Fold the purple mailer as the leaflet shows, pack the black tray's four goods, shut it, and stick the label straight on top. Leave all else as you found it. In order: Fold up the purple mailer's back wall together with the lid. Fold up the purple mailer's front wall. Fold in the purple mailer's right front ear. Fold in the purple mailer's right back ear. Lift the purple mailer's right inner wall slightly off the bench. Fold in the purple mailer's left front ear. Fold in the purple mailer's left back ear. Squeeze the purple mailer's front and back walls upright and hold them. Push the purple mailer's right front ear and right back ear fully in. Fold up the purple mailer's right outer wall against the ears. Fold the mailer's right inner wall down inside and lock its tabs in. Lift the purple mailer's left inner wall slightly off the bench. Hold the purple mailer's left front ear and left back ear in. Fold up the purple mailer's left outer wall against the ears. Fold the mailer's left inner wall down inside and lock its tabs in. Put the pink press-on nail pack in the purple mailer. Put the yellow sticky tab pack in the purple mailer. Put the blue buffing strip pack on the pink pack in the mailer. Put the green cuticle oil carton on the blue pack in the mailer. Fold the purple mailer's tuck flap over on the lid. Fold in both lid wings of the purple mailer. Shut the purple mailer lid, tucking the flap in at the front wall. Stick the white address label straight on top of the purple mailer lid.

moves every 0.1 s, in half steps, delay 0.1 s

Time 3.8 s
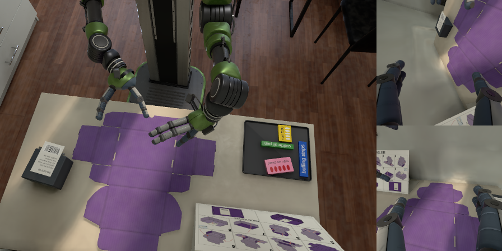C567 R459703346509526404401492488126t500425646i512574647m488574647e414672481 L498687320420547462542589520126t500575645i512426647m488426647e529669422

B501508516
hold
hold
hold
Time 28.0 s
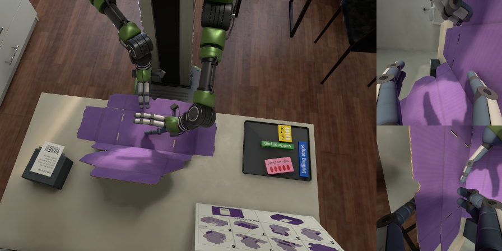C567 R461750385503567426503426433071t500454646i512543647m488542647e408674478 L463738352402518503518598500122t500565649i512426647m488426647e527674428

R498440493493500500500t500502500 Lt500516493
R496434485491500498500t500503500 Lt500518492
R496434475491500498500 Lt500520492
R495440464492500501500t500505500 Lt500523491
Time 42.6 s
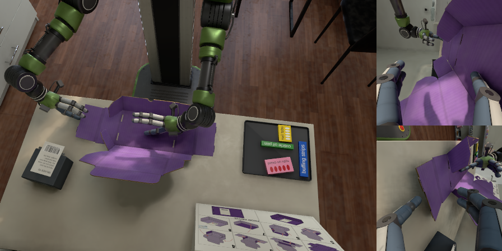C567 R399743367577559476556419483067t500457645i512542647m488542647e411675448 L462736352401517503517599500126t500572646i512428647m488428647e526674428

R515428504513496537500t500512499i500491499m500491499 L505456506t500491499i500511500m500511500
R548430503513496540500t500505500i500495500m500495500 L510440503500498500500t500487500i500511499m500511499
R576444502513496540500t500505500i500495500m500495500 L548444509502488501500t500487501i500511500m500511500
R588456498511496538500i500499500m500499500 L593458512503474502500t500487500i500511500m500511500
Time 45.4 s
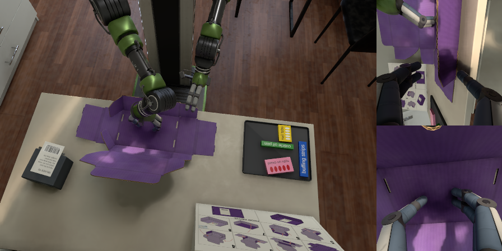C567 R464750359499600500599501487047t500468645i512531647m488531647e441667428 L508743374473541413512591539070t500544646i512457647m488457647e541666491

hold
L499498502
hold
R498498503
hold
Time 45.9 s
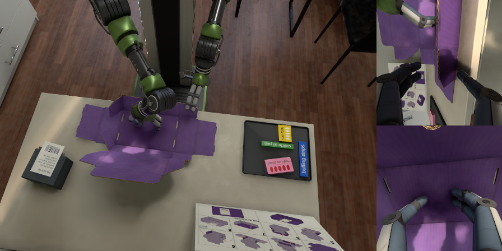C567 R464750359499600500599501487047t500468645i512531647m488531647e441667428 L508743374473541413512591539070t500544646i512457647m488457647e541666491

R498498503
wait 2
R498504503 L498500503
R498512503 L498502503
R498516503
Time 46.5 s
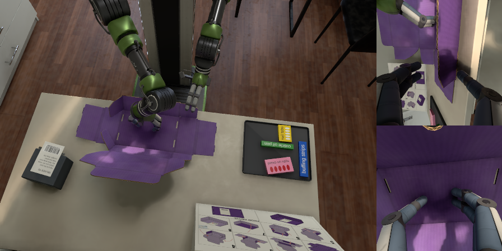C567 R464751359499600500599501487047t500468645i512531647m488531647e441667428 L508743374472541413512591539070t500544646i512457647m488457647e542666491

R499518502 L500500500
R498518503 L501492488497502500500
R498518503500500497500 L501484476497506500500
R498520503 L497476463493516502500
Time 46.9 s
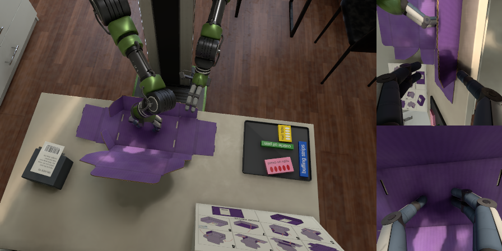C567 R464753359500600500599500487046t500468645i512531646m488530646e441667427 L508742373472540413513592538070t500544646i512457647m488457647e540667490

L492472454492526504500
Rm500502501 L481470451489536504500
Ri500502501 L471470451488544506500
Rt500500501 L459472457487552508500
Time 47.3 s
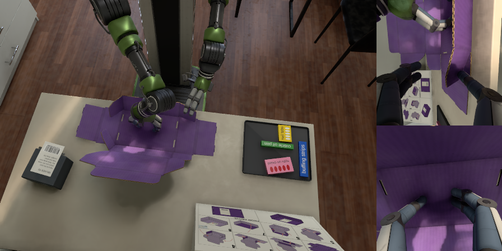C567 R464753359500600500599500487046t500467645i512530646m488530646e441667427 L505738366456535417516594531071t500545646i512457647m488457647e533669486

L451474466487560508500
Rm500503501 L442478477487564510500t500498500
L438484489487564510500
Ri500503501 L436494502489562512500
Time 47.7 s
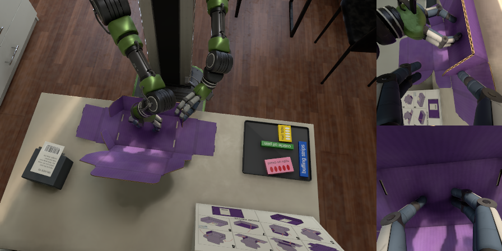C567 R464753359500600500599500487046t500467645i512530646m488530646e441667427 L496734362430527434520596519071t500545646i512457647m488457647e529673477

Rm500504501 L440500510490558513500t500498500
Ri500503502m500504502 L470502500493546510500t500498500
Rt500500502 L505500484496532505500
L533498469499520502500
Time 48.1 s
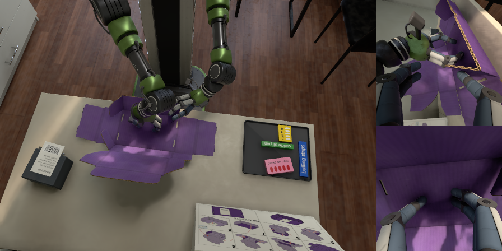C567 R464752359500600500599500487046t500467645i512530646m488530646e441667427 L490734363414521454519598509069t500543646i512457647m488457647e528675467

Ri500504502m500505502 L546498462500514500500
Rm500505501 L552498464501512498500
Ri500504501 L555500466502512497500
L558502469502512497500t500501500
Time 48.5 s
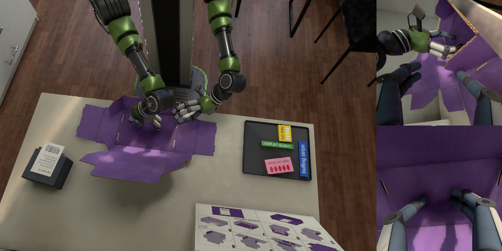C567 R464752359500600500599500487046t500468646i512531647m488531647e441667427 L499734357410521461520598508069t500543646i512457647m488457647e528676458

L556502472502512497500
Rt500499500m500505501 L541502478
Ri500504501
Rm500506501
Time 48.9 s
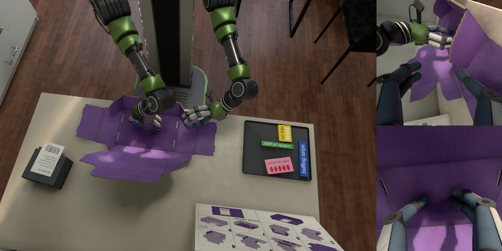C567 R464752359500600500599500487046t500468646i512531647m488530647e441667427 L505734354409522465521597508070t500544646i512457647m488457647e530677451

Ri500505501
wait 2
Rt500499501i500505501m500507501
hold
L498502496
Rt500498501i500505501
hold
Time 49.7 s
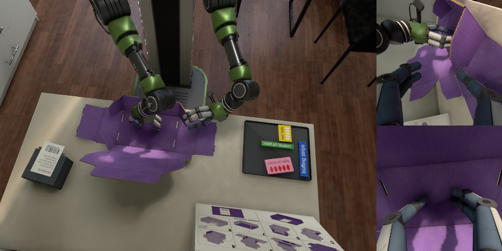C567 R464752359500600500599500487046t500468645i512531646m488531646e441667427 L505735354409523465521597508070t500544646i512457647m488457647e530677450

hold
Rm500507501
hold
Ri500506501
Ri500506502 L501500496500502500500
Rt500497501 L513502475498510496500
Rm500507502 L528506449493518492500
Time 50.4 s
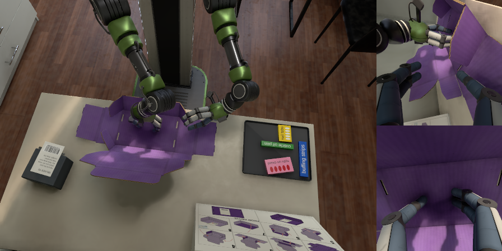C567 R464752359500600500599500487047t500468645i512531646m488532646e441667427 L506735353409523466522597507070t500544646i512457647m488457647e530677449

L541510428493524490500
L542512419492526487500
L531514418491530486500
L515516419489532484500
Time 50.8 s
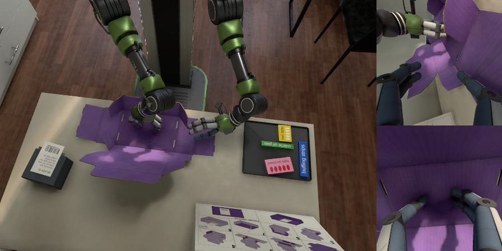C567 R464752359500600500599500487047t500468645i512531646m488532647e441667427 L512737340406528480529596498070t500544646i512457647m488457647e535675431

Ri500507502 L504518421486536485500
L496518422486536485500
Rm500506502 L481524428486536485500
Ri500508502 L464528438486536485500
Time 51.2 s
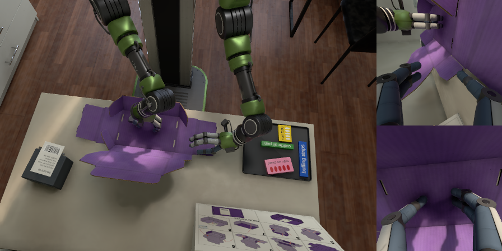C567 R464752359501600500599499487047t500467645i512531647m488532647e441667427 L511741329406534496534593485070t500544646i512457647m488457647e540668411

L437526461488528489500
L422516484493518492500
Rm500506501 L438502509497508498500
L469486525500502503500
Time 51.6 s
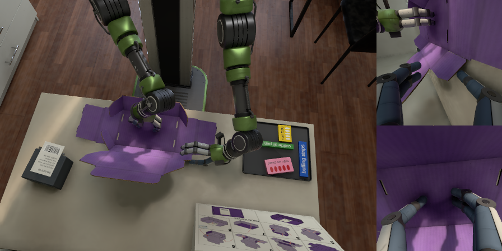C567 R464752359501600500599499487047t500468645i512531647m488532647e441667427 L501743326407537505535591477070t500544646i512457647m488457647e537663401

Ri500509501m500505501 L495472536506500512500
L505464546509498522500
L500460550511498528500
L490462550515498531500
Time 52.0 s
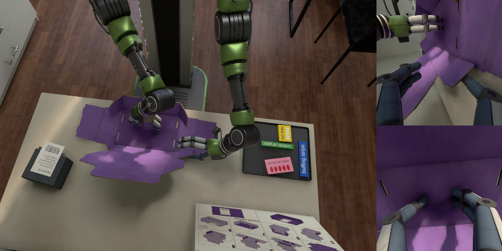C567 R464752359500600500599500487047t500468645i512531646m488532647e441667427 L502738332404529505528594481071t500545646i512457647m488457647e537667409

Rt500497502 L477466545515498531500
L466474539515496531500
L455482531513492530500
L445490524513488527500t500498500
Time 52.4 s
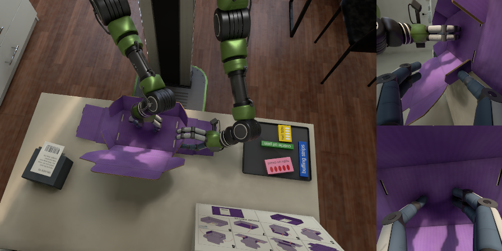C567 R464752359500600500599500487048t500468646i512533647m488532647e441667427 L497733338401512504512599489071t500545646i512457647m488457647e536669413

Rm500504501 L439498515508480519500
L444502508504474511500t500498500
Ri500506502 L491504506503486500500
Rt500496501 L544500505503502490500
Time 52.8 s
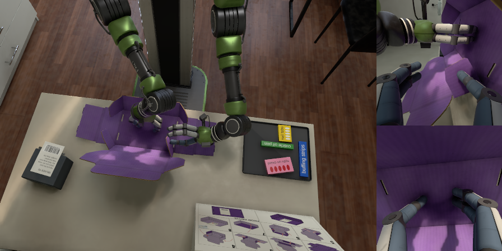C567 R464752359500600500599500487048t500468646i512533647m488532647e441667427 L490733340400506494506600493069t500543645i512457647m488457647e534672420

L589502504507516473500
Ri500505501m500503501 L607502507511520461500
L597494517504512458500
Rt500496500i500505501 L577484530493504460500t500501500
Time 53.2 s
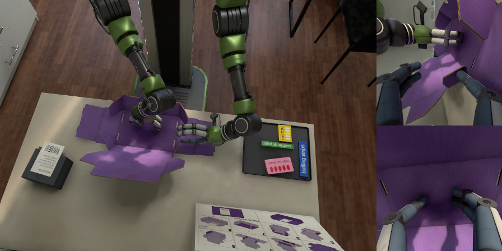C567 R464752359500600500599500487048t500467646i512532647m488532647e441667427 L504733341402521502521598496069t500543645i512457647m488457647e537671419

Rt500497500 L559476541480496463500
L545472543475494467500
R495520504500500500500 L531478533479494477500
hold
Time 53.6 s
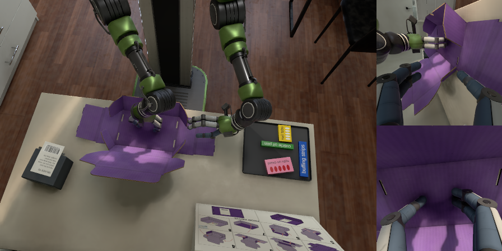C567 R464752359501600500599499487048t500467645i512532646m488532647e441667427 L513730348408540496540590486070t500544645i512457647m488457647e534675433

hold
Rm500503501
Rt500498501i500504501
hold
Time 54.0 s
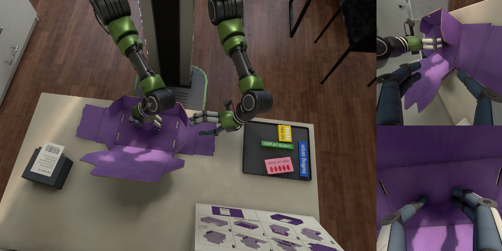C567 R464752359500600500599500487048t500467645i512532646m488532646e441667427 L513729348409541495541590485070t500544645i512457647m488457647e534675435

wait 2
Ri500504502 L494488505513462512500t500508500i500492500m500492500
L487476510528424523500t500517500i500483500m500483500
L482466517541396533500t500522500i500476500m500476500
Ri500504502m500502502 L481462516545384536500t500524500i500479500m500479500
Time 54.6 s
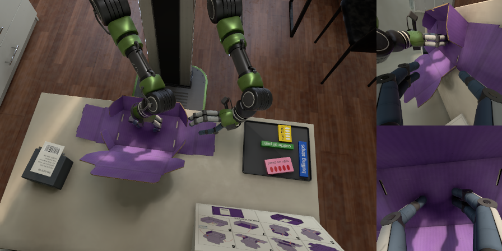C567 R464752359500600500599500487048t500467645i512532647m488532646e441667427 L512727349410534472534594507099t500558646i512442647m488442647e531676445

Rt500499502 L480464513552382541500t500516500
Rm500502501 L478466509555382543500t500509499i500491499m500491499
Rt500499501i500504501 L478472509560386547500
Ri500503501 L478478513563388549500t500501500
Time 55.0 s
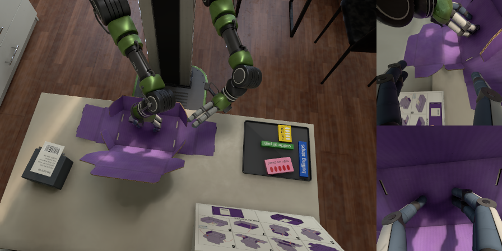C567 R464752359500600500599500487048t500467646i512532647m488532647e441667427 L510721350432531434502591540126t500574646i512427647m488427647e527675464

L483490520567392554500
L491502528567394557500
L501512533566394562500
Ri500502501 L507516538565396563500
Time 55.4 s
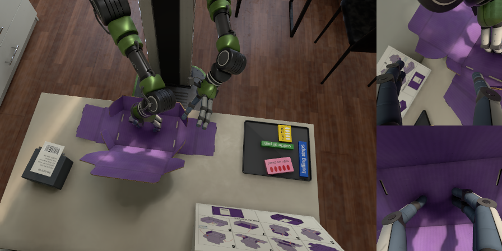C567 R464752359500600500599500487048t500467646i512532647m488532647e441667427 L508720352467543416448566554126t500575646i512426646m488426646e528673476

L510518540566396566500
Rm500501500 L512520541566398566500
Rt500499500 L512524541567398567500
L509526539567400567500
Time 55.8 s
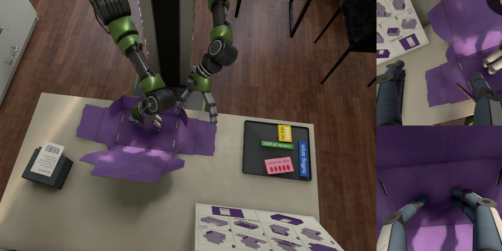C567 R464752359500600500599500487048t500467646i512532647m488532647e441667427 L511723359494566425407524528126t500575646i512426646m488426646e530671481

L505530534569402568500
Ri500502501 L501532528568404570500
L496534522568404573500
L490536517567406574500
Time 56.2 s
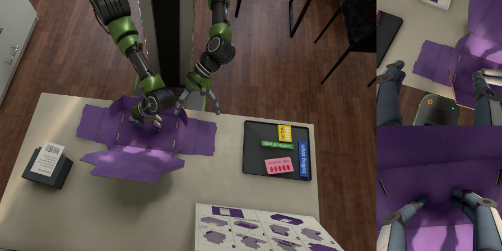C567 R464752359500600500599500487048t500467645i512532647m488532647e441667427 L512728365499588452404486477126t500575646i512426646m488426646e530672480

Rt500500501 L483536510567408577500
Ri500501501 L478536503568410580500
L477536501565412583500
Rm500500501 L478536499563414587500
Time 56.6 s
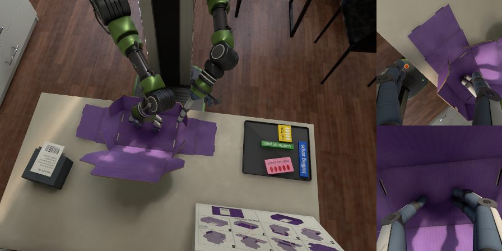C567 R464752359500600500599500487048t500467645i512532647m488532646e441667427 L509734367475595481439469427126t500575646i512426646m488426646e528673475

L481538498560416590500
L483538500556418592500
L486534499551424585500
L489530502544432575500
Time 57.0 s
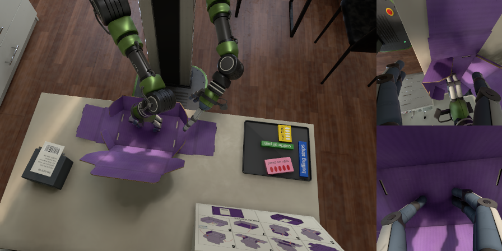C567 R464752359500600500599500487048t500467646i512532647m488532647e441667427 L505740367438578490493481402126t500575646i512426646m488426646e526674471

Ri500500501 L491524498533446559500
Rt500501501 L493520500524458545500
L496512499514474528500
L497506500509486514500
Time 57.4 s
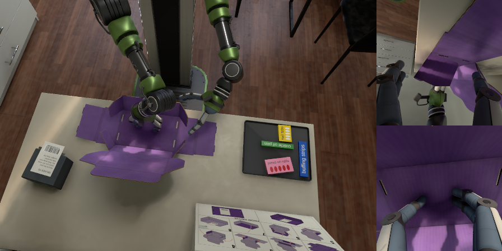C567 R464752359500600500599500487048t500467646i512532647m488532647e441667427 L504743367420556481525502403126t500575646i512426646m488426646e525674470

Rt500501500
L498502499502498501500
hold
hold
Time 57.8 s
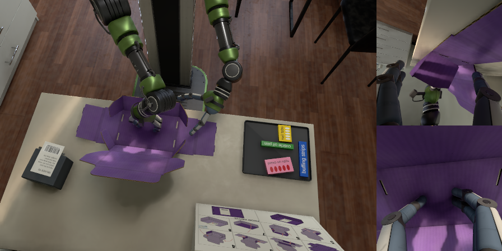C567 R464752359500600500599500487048t500467645i512532647m488532647e441667427 L503743367418553479529506404126t500575646i512426646m488426646e524674470

hold
Rm500499500 Lt500505497i500496498m500496498
Lt500514492i500486493m500486493
Ri500499500 Lt500522486i500477487m500477487
Lt500523484i500477484m500477484
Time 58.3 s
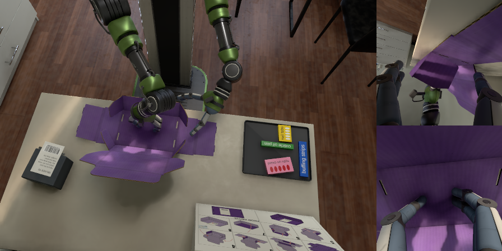C567 R464752359500600500599500487048t500467645i512532647m488532647e441667427 L504743367418553479529506404126t500587639i512414641m488414641e524674470

Rt500502501 Li500484488m500484488
Ri500499501 Lt500508493
hold
hold
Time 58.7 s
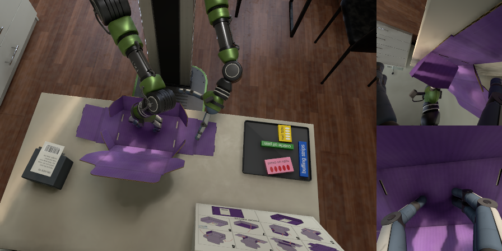C567 R464752359500600500599500487048t500467646i512532646m488532646e441667427 L504743367418553479529506404126t500602627i512398629m488398629e524674470

L486510492500506500500
Rt500502500 L474522485499510502500
Ri500498501 L463532480499514502500
L463534480500514503500
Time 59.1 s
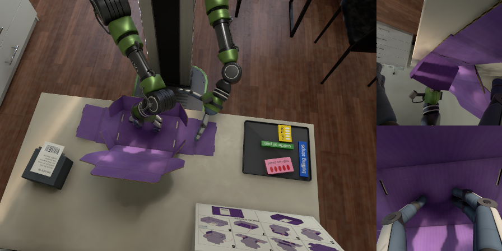C567 R464752359500600500599500487048t500467646i512532646m488532646e441667427 L501745366417553481526506403126t500603627i512398629m488398629e526675467

L472526484499510502500
Rm500498501 L483514490500506503500
L488506486502506501500
Ri500498501 L488502479504506501500
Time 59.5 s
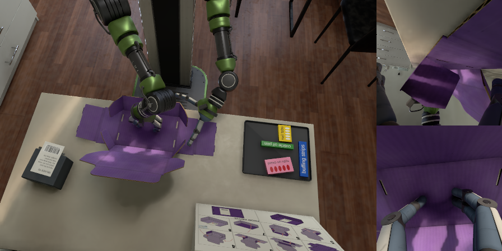C567 R464752359500600500599500487048t500467645i512532647m488532647e441667427 L497749364416552486520506402126t500603627i512398629m488398629e528676462

L486500472504508501500
Rt500503500 L485502469506508502500
L487500468506508502500
L488498466507506500500
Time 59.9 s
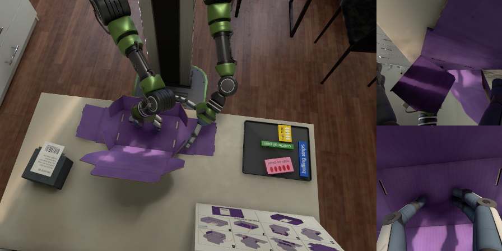C567 R464752359500600500599499487048t500467645i512532647m488532647e441667427 L495749360415551490516508402126t500603627i512398629m488398629e529676456

L487496463507506500500
Rt500504500 L486498465507508500500
L483498460509510502500
Ri500498500 L481498458509514502500m500501501
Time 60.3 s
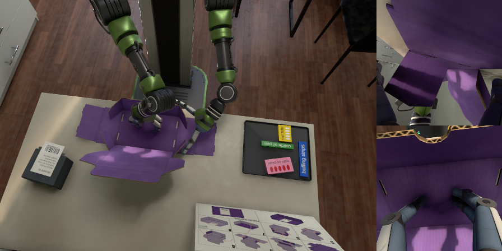C567 R464752359501600500599499487048t500467645i512532647m488532647e441667427 L493749355414551496512512401126t500603627i512398629m488397628e530677448

Rm500499500 L477498461510518503500
L474500468508522503500
R496520505 L473500480506524505500m500502502
Rm500499500 L472498487505524504500m500504503
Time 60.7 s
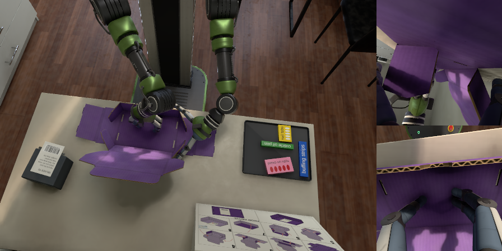C567 R464752358500600499599500487048t500466645i512531646m488531646e441667426 L490749350413548509499517401126t500603627i512398629m488395626e531676436

Rt500505500i500498501 L477498491503518502500m500505504
L485498494
Ri500499501 L495494504498504499500m500505504
Rt500506500i500500501m500501500 L501488516497500498500m500505504
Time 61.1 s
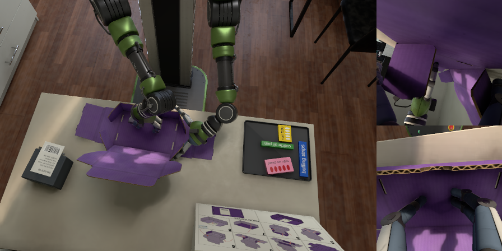C567 R464752358500600499599500487047t500466646i512530646m488530646e441667426 L488748349413547517490518402126t500604626i512398629m488397628e532675431

Rm500502501 L506484519494498498500
Ri500501501 L507482520491498498500
Rt500506500 Lt500499501
Ri500501501m500502501 L504492511
